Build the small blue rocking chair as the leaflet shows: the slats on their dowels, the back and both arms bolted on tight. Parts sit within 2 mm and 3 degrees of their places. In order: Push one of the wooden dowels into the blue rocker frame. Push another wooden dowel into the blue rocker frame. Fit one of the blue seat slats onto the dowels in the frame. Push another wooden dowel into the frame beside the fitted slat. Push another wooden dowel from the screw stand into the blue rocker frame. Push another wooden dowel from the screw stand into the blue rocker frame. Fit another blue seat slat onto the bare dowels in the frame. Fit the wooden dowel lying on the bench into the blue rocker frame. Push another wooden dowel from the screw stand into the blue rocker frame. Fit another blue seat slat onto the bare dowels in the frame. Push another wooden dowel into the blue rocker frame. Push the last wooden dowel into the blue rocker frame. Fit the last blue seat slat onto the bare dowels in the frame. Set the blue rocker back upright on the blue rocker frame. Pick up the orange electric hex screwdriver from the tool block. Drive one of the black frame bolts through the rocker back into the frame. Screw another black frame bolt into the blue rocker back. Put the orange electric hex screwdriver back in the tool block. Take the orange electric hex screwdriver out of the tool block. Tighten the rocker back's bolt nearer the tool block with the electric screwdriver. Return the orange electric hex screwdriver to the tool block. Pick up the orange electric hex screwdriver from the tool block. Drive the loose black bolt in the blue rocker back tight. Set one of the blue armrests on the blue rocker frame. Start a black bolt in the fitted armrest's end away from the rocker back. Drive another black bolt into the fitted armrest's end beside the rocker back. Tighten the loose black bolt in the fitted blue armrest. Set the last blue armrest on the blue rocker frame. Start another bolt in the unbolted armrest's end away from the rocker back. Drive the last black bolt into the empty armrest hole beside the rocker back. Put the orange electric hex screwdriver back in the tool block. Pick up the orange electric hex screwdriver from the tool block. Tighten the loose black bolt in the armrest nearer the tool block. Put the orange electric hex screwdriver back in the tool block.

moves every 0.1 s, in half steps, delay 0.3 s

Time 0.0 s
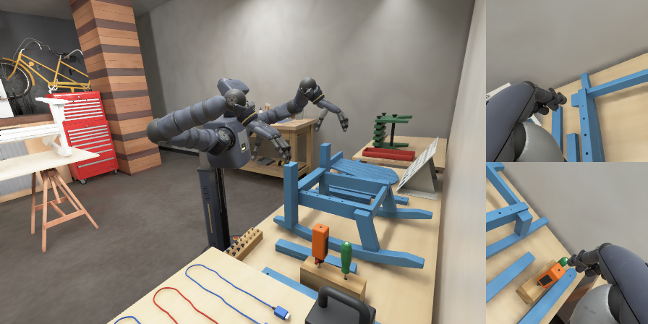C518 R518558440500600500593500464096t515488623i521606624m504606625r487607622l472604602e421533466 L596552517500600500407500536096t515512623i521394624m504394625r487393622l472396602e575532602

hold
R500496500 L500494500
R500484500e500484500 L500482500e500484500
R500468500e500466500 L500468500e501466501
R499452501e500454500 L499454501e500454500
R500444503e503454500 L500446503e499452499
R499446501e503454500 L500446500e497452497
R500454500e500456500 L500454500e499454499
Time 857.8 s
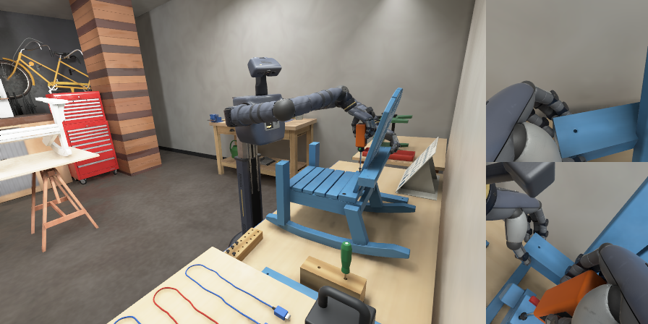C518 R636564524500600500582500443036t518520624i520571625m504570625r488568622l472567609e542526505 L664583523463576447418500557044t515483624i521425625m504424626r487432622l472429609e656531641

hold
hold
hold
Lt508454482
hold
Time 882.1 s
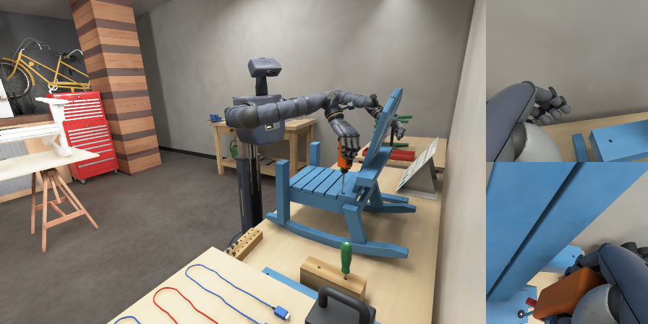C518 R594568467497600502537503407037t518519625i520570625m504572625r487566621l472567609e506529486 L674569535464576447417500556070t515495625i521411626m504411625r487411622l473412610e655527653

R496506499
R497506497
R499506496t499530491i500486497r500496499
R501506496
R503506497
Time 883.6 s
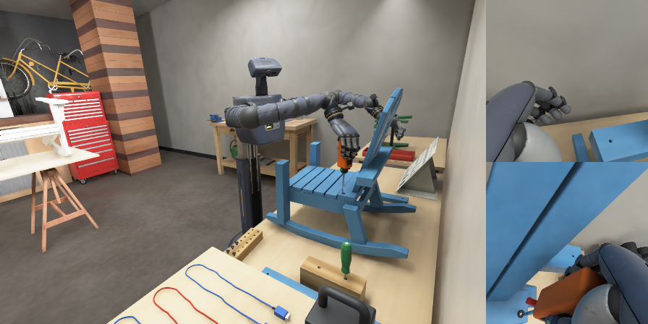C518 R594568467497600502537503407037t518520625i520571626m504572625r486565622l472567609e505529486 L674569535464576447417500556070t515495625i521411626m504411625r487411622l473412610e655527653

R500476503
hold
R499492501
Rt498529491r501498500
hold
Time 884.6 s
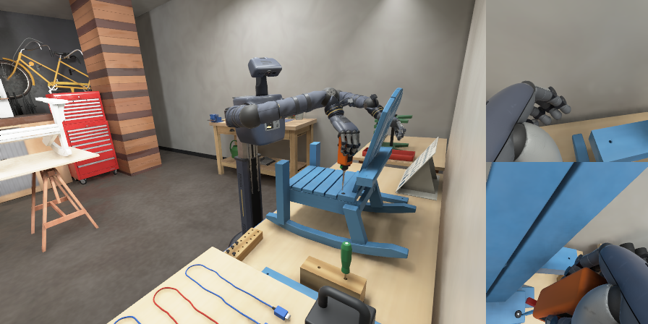C518 R594565467496600502537503407037t518520624i520571626m504572625r487566622l472567609e506528486 L674569535464576447417500556070t515495625i521411626m504411625r487411622l473412610e655527653

R499506501e497496500
Re497498500
hold
hold
hold
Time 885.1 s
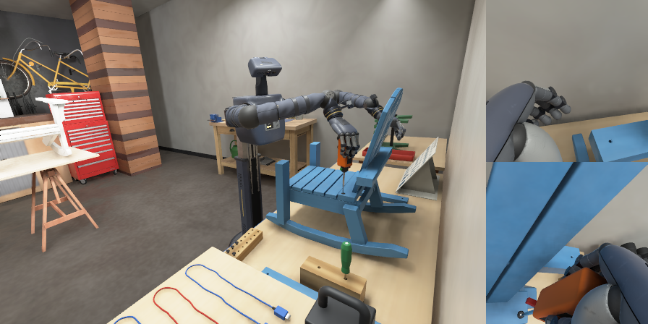C518 R594567468498600501537502407037t518520624i520571626m504572625r487566622l472567609e504528486 L674569535464576447417500556070t515495625i521411626m504411625r487411622l473412610e655527653

R500498500
R500500500
R500502500
R499504499
R499506499
R499508501t500529491i500486496
hold
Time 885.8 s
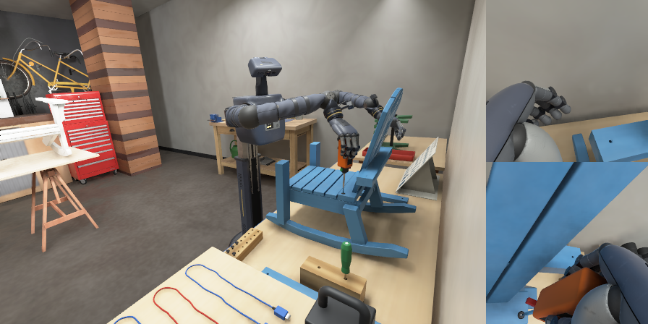C518 R594568467498600501537502407037t518520624i520571626m504572625r487566622l472567609e505528486 L674569535464576447417500556070t515495625i521411626m504411625r487411622l473412610e655527653

R499508501500500500500
hold
Rt498531490i500484496m501486495
Rt498532490i500483496
hold
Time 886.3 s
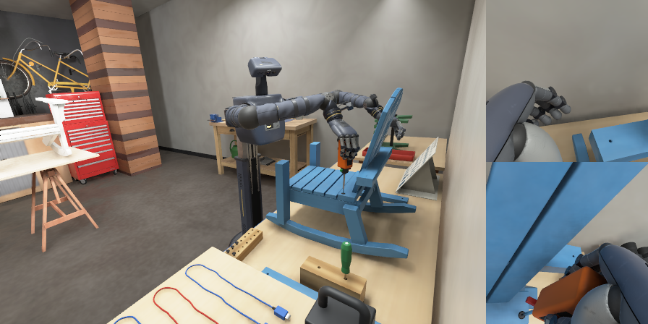C518 R594568468499600501536501407037t520520624i520571625m504572625r487565622l472567609e504529486 L674569535464576447417500556070t515495625i521411626m504411625r487411622l473412610e655527653

R500508500
R500512500
R500518500
hold
R499518499
Rt493531490r500501500
hold
R499516499t506533490i499485496m500483495r500497499
Rt518535490i499490497r501494498
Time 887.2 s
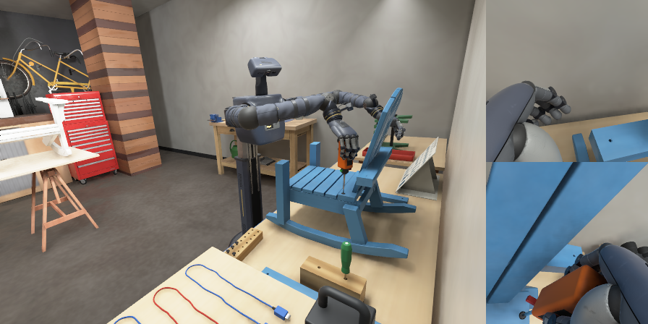C518 R594569468499600501537501407037t516520624i521571625m505573625r487565622l472567609e504529486 L674569535464576446417500556070t515495625i521411626m504411625r487411622l473412610e655527653

R496514499t529534492i499494498m496484495
Rt533532493i499496499m496485496r501493498
R496516499
Rt526533491i498491498m497482495r500497499
Rt523535490i498488497r500498500
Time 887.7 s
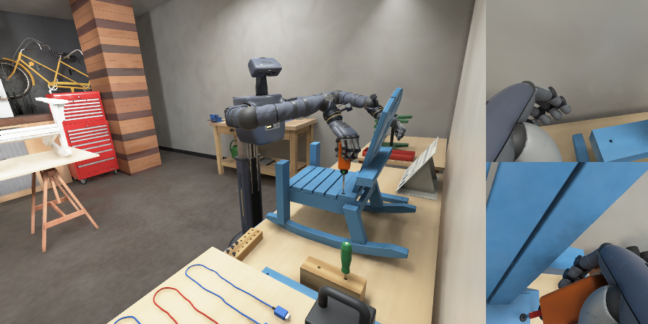C518 R594569468500600500539500408037t500519622i521566624m507575625r486567622l472567609e504530486 L674569535464576446417500556070t515495625i521411626m504411625r487411622l473412610e655527653

R499514496t521536488i498486496m498481494
R497506497t520537487i499485496
R497496497501506501500r500503501
hold
R499496499
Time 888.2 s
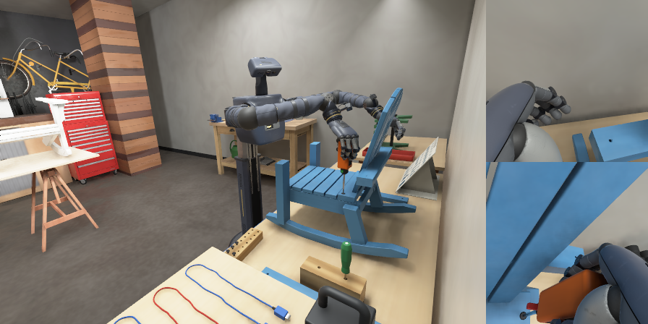C518 R594569468499600501539501408038t512519624i520569625m504574625r486563622l472567609e504530486 L674569535464576446417500556070t515495625i521411626m504411625r487411622l473412610e655527653

Rt516536488m500483495r502497499
hold
R500496500500506500500t514535489i499485496m500485495
Rt512532490i499486496
R501496501500498500500t510530491i499486496r500499500
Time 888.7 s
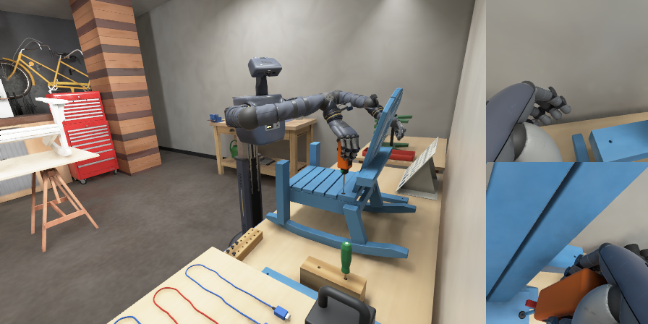C518 R594569467499600502538502408038t517519624i520570625m504573625r487565622l472567609e504529486 L674569535464576447417500556070t515495625i521411626m504411625r487411622l473412610e655527653

R500494503500484500500t508528491m500486495r500501500
R499494501500476500500t507527492i499486496
R497494503500474500500t505527492r500502500
R497494503499480499500t503529491i500484496r500501500
Rt502531491i500483496
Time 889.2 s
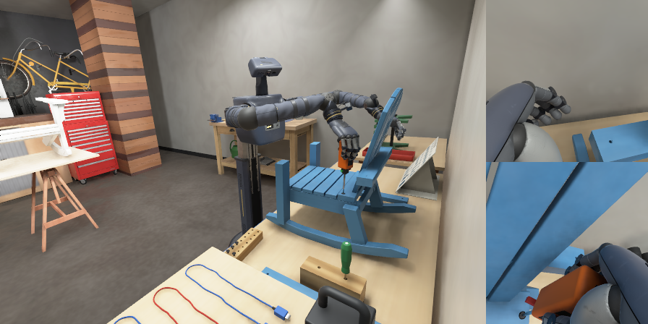C518 R594569467498600502545502411037t523520624i520571626m504572625r488563622l472567609e502530485 L674569535464576447417500556070t515495625i521411626m504411625r487411622l473412610e655527653

Rt502531490m500486495
Rt501531490
Rt501530491
Rt500530491 Lt500501500i500498500
Lt500505500i501493500m500496500r500510498l499499500
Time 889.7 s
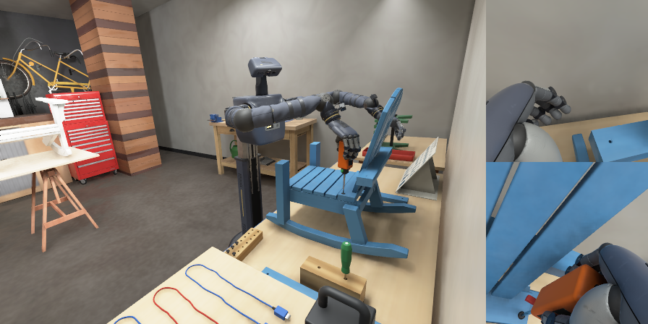C518 R594569467499600501556501417036t524521624i520572626m503572625r487563621l472567609e500531485 L674569535464576447417500556070t515495625i521411626m504411625r487411622l473412610e655527653

Lt500511500i502488500m501490501r501530488l502522500
Rt499530491m501486495 Lt500514499i502487499m502486500r502545465l506546484
Lt500512498m502487500r503538453l506547460
Li501495499r502519459l504525454
Rt498530491 Ll501505468
Lt500501500
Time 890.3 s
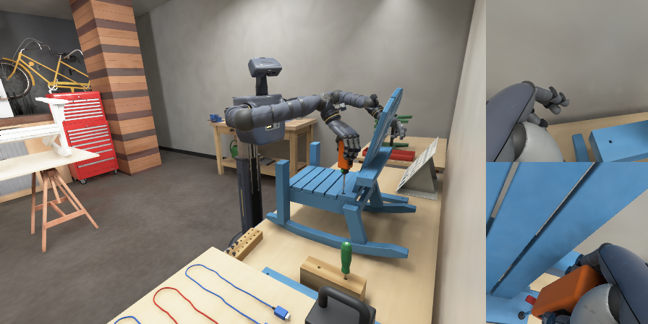C518 R594569467499600501556501417036t523521624i519572626m503572625r487563621l472567609e500531485 L674569535464576447417500556096t515509624i523397625m506397626r489456590l479457594e655527653

R501500501501498501500t497529491 Lr500499497
Rt496528492i500483496 Lt500496502i500501501m500501500r500500498l500499496
R499498501500498500500 L499490504500504497500t500485502i500510501m500510500l500499497
Rt495527492i500484496 L494480511500508494500t500488501i500512501m500512500
Rt496527492m501487495 L490494521501516490500t500495500i500512500m500512500
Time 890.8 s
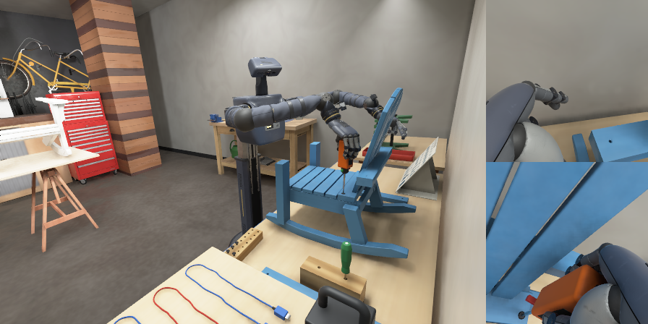C518 R594568468498600501556502417036t522521624i519572626m503572625r487563621l472567609e500531485 L674569535464576447417500556096t515512623i524395624m506394625r490460567l479462562e655527653

Ri501485496 L484526530501526487500t500497500i500504500m500505500
Rt496526492 L483548537503534486500m500501500
L483554537503534483500t500488501i500503501m500504500r500499499l500500499
Rt497528492i500484496m501486495 L483554537503534483500t499500500i500501500m500501500r500499500l500500499
Rt498531491m501485495r501499500 L480552537501534484500t500492500i500505500m500505499r500500499l500500499
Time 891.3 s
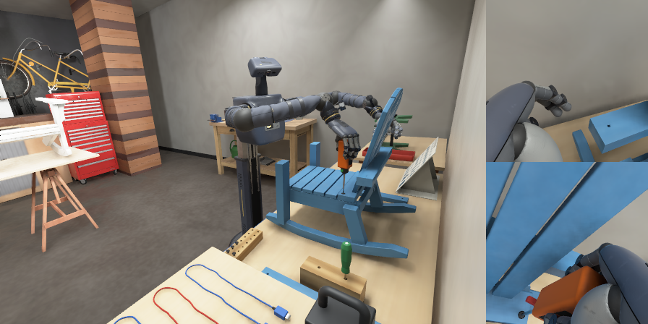C518 R594568468498600501556502417037t520520624i520571625m503572625r487564622l472567609e500531485 L671573541462581455429506570077t515499625i524408625m506407625r490460566l479461560e654530658

Rt499532490i500484495 L480552537501534484500t500503500i500498500m500501500r500500501l500500501
L482552538503534483500t500502499i500499500m500499500l500500501
Rr500499500 L483552537503534483500m500498500
Rt499533490i499483496 L482552538503534483500m500499500
L480552537503534483500
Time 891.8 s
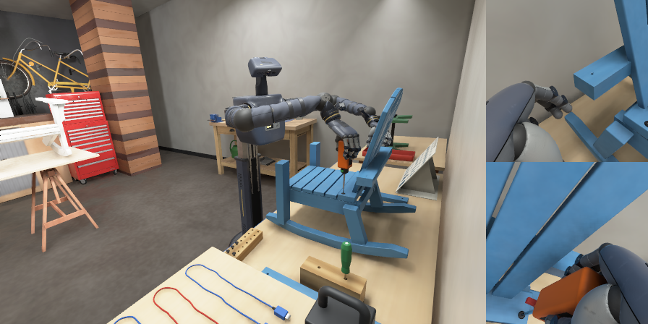C518 R594568468498600501556502417037t518520624i520571625m504572625r487565622l472567609e500531485 L666587551463587468455513588070t515495625i524409626m506410625r490460566l478461560e652536664

L480552537503534483500e497508508
L480554537503534483500
Rt499531490i500483495m501485494r501500500 L480552537503534483500
L479552538501534484500
Rt498530491i501484496 L482552538501534484500
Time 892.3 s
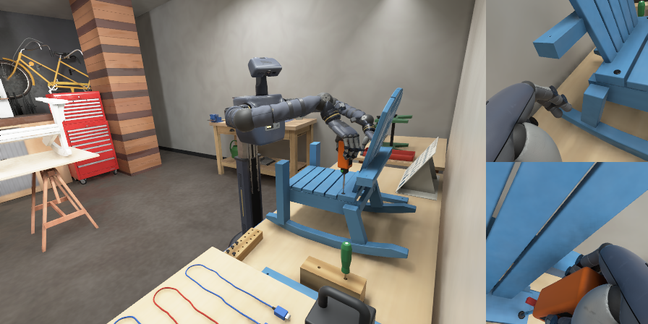C518 R594568468498600501556502417037t518520624i519571625m504572625r487565622l472567609e500531485 L662602561469593481487516598073t515497624i524409626m506409625r490460566l478461560e651540666

L482552538503534483500
L480554537503534483500
L479554538503534483500
L479552538503534483500
L480552537503534483500
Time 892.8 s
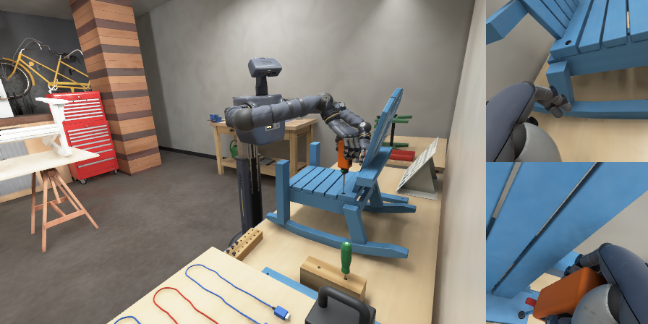C518 R594568468498600501556502417037t518520624i521571625m504573625r487565622l472567609e500531485 L657616571479597491520513597073t515497624i524409626m506409625r490460566l478461560e651544668

L480552537501534484500
L479552538501534484500
L480552537503532483500e500506497
Rt500530491i499485496r500499500 L482546533503528486500e501500496
L486536525503522489500e500504497
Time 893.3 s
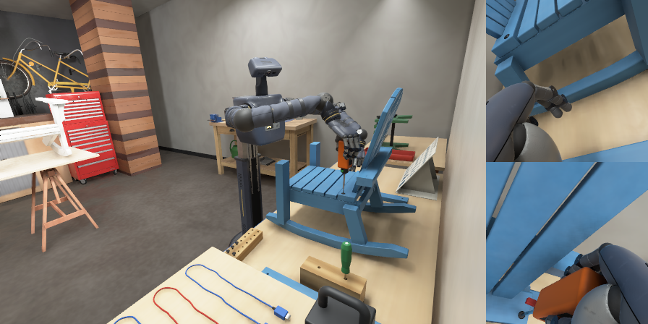C518 R594568468498600501556502417037t518520624i521571625m504573625r487565622l472567609e500531485 L652630582492600497550506586073t515497624i524409626m506409625r490460566l478461560e650547668

L490520516501514493500e499504501
L496508507
Rr500501500
hold
hold
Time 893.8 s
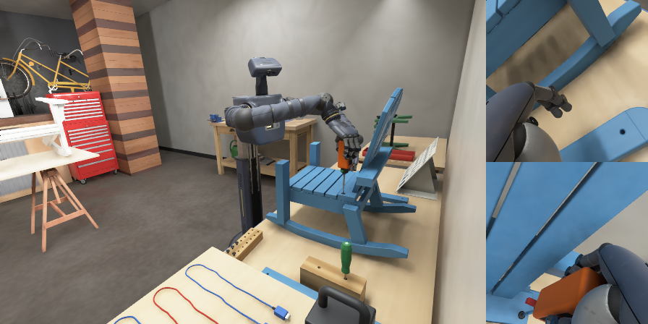C518 R594568468498600501556502417037t518520624i520571625m504573625r487565622l472567609e500531485 L650638587501600500564500576073t515497624i524409626m506409625r490460566l478461560e650548668

Rr500499500
hold
L499498501
Rr501501500
L499498501
hold
Rt501531491r500499500
L504502496
L518512484
L532522473
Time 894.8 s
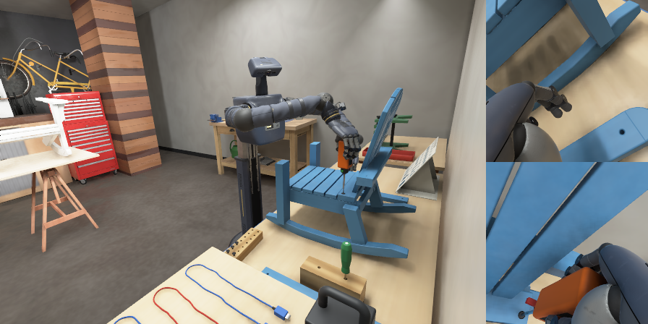C518 R594568468498600501556502417037t518520624i520571625m504573625r487565622l472567609e500531485 L650638587501600500564500577073t515497624i524409626m506409625r490460566l478461560e650548668

Rr500501501 L544530462
L549534456
L555534453500500500500
Rr500503500 L554534455e506532426
L548534458500500500500e503530426
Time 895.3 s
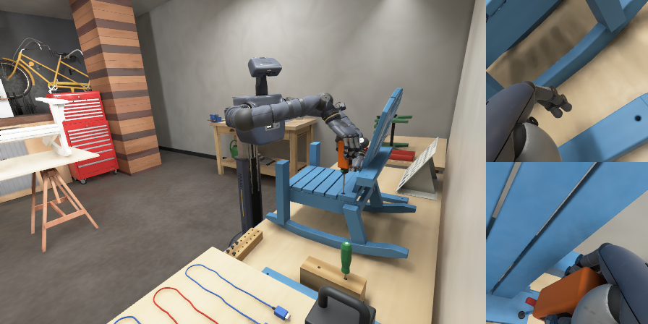C518 R594568468498600501556502417037t519520624i520571625m504572625r487565623l472567609e500531485 L659644579500600500564500577073t515497624i524409626m506409625r490460566l478461560e652554658

L541536465
Rt500530491r501498500 L525540480
L511540491
L504538499
Rt500531491r501500500 L501530499
